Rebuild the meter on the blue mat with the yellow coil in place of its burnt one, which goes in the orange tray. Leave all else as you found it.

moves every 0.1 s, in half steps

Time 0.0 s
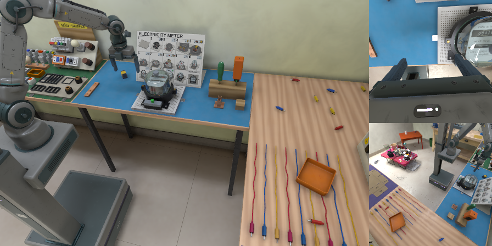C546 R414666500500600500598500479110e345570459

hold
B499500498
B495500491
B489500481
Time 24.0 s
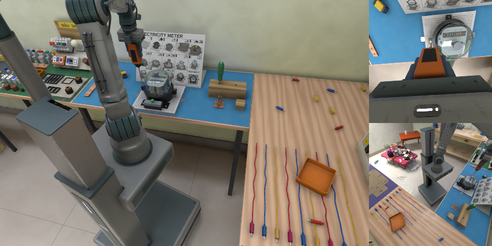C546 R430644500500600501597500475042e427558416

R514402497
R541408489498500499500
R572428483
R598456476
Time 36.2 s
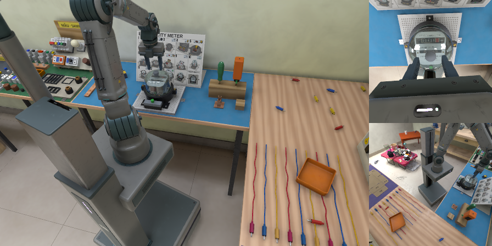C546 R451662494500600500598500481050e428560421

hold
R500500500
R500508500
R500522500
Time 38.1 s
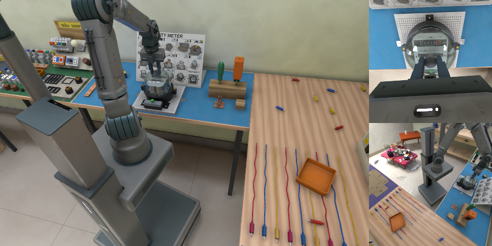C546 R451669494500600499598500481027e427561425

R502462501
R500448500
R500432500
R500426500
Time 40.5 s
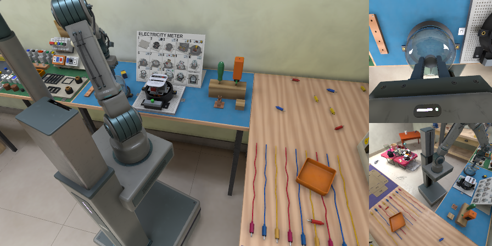C546 R390678498500600499598500481027e408566430

R500528500
R501522498
R501514498
R501508498
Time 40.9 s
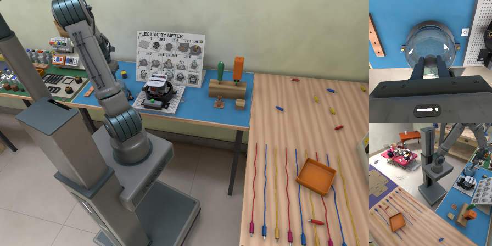C546 R390684498500600500598500481027e406568433

hold
hold
R500500500500500500523
hold
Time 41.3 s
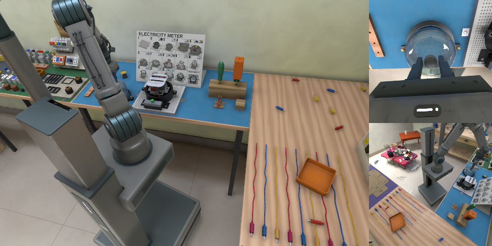C546 R390684498500600500598500481049e406568433

hold
hold
R502498501
R502480501
R503460499
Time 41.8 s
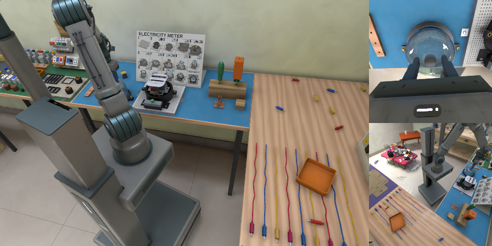C546 R390681498500600500598500481050e406568432

R517450497
R538454497500500500540
R577470496500502500540
R613482494500504500540
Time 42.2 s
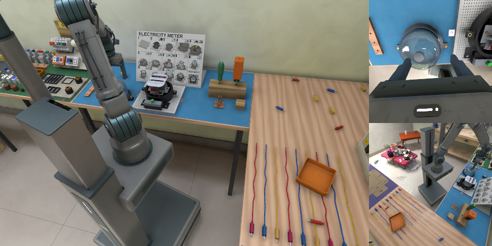C546 R402674497500600500598500480103e412564427

R635490492500504500518
R641492491500504500500
R644492491500504500500
R641492491498504499500e533496498
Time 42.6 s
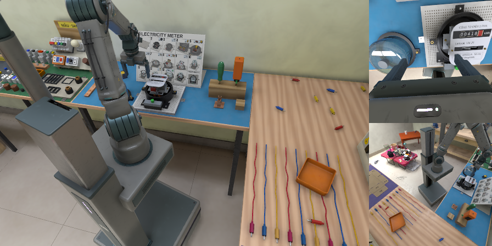C546 R431672495499600500597501477108e423561425

R631494492498504499500e525498505
R610498494
R573510496500502500500
R536522497
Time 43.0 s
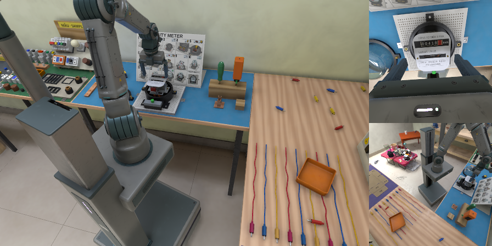C546 R451673494499600500597501475108e428561427

R510518499
hold
hold
hold
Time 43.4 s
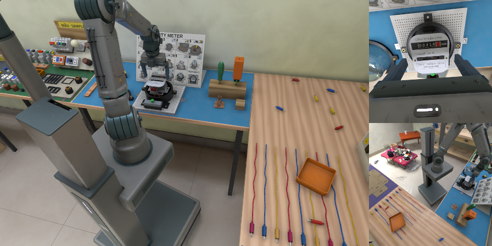C546 R451674494499600499597500475108e428562428

R500518500
R500536500
R500542500
R500534500
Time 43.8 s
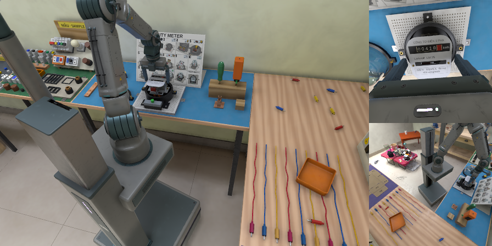C546 R451681494500600499597500475108e428563432

R498522499
R498512499
R500504500
hold
hold
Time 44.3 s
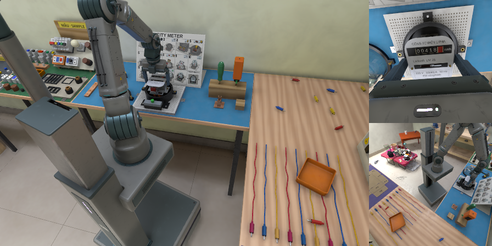C546 R451683494500600499597500475108e428564434

R500500500500500500480
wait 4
R500500500500500500496
hold
hold
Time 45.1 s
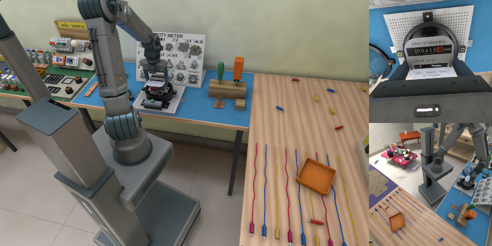C546 R451683494500600499597500475091e428564434

R500490500
R500478500
R503462499
R508454498
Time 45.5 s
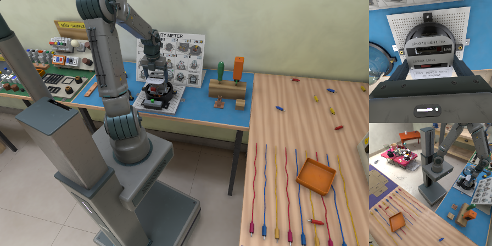C546 R451678494500600500597500475091e428563431

R527458492
R552468487
R582482478
R603494473
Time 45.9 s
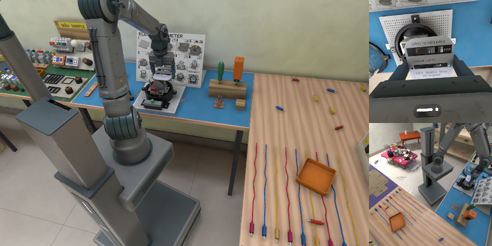C546 R464672491499600500597501475091e432561427

R612502469
R614504470
R614506470e532512524
R614508470e534514528
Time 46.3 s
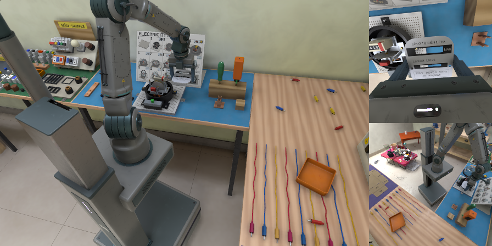C546 R487673484499600500597501475091e439563430

R612508469e540518530
R612510469
R612510469
R614510470
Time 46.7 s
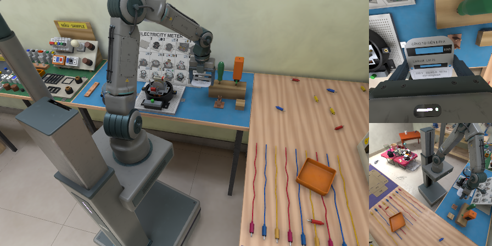C546 R511675478499600500597501475091e449567436

R614510470
R611510471
R611510471
R612510469
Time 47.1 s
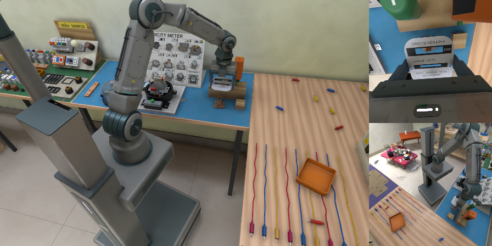C546 R534677471499600500597501475091e463574441

R612512469
R605518472e572548515
R578542480e560548519
R546570490
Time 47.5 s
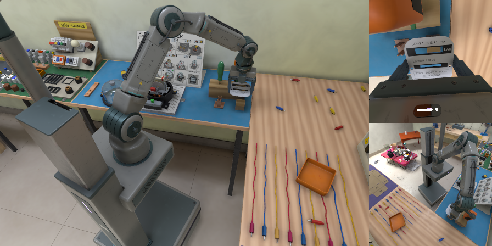C546 R553684466499600500597501475091e478583444

R517588497
R504586498
R498568499
R500546500
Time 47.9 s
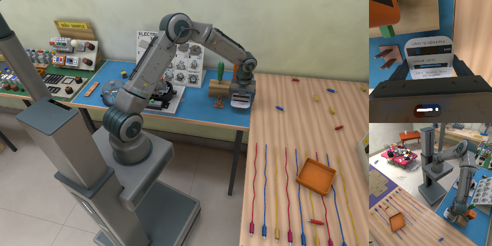C546 R555700465499600500597501475091e484591447

R499532502
R499524502
R498516499
R501510498
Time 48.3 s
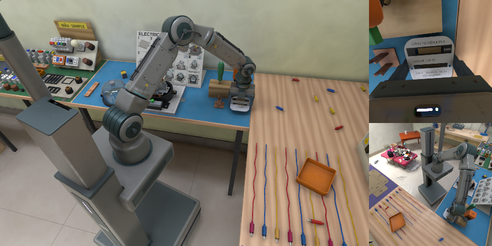C546 R555705466499600500597500475091e486593448

R500504500
hold
hold
R498502499499500502517
hold
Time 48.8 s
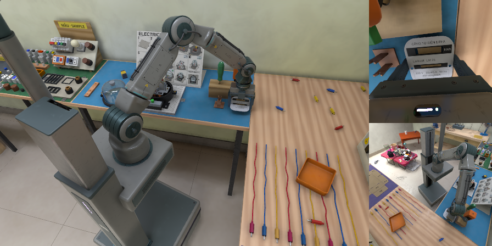C546 R554705466499600500597501475108e486594448

R500502500
hold
R500488500
R500470500
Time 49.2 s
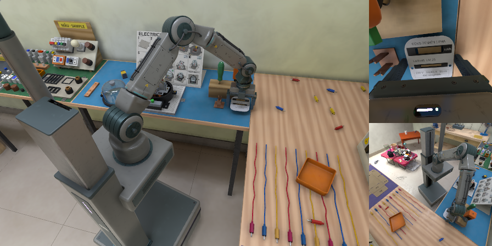C546 R554704466499600500597501475108e486594448

R496452499501498498500
R487440498500494500500
R461438498500484500460e455452484
R425446498500470500460e435438478
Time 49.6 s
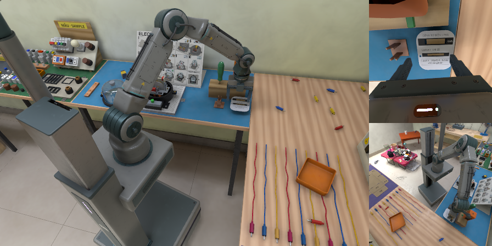C546 R549692465499600500599501483071e480586445

R393456501500458500460e424430470
R377464507500450500460
R372470515500446500467
R370472526500444500500
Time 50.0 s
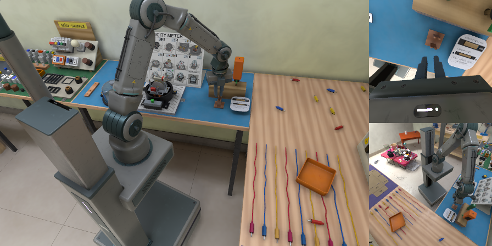C546 R524685468500600500598500519014e464572438

R371472534499444502500
R374472541499446502500
R376472544499446502500
R376472544500444500500
